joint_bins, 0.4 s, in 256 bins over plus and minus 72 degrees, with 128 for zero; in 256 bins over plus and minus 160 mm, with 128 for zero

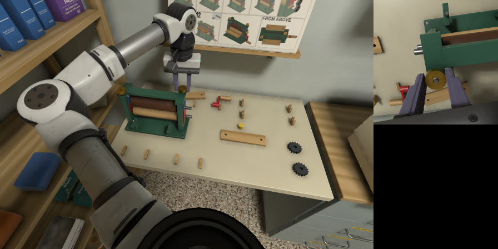R joints -61 99 81 95 80 98 140, 752 123 195, 0 0 -100, -9 100 0, 30. Torso joints 677. Base. Head 10 50. Camera 246 14 604, 64 12 -76, 18 -98 0

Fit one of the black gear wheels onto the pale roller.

128 128 128 128 128 128 128 101 128 128 128 128 128 128
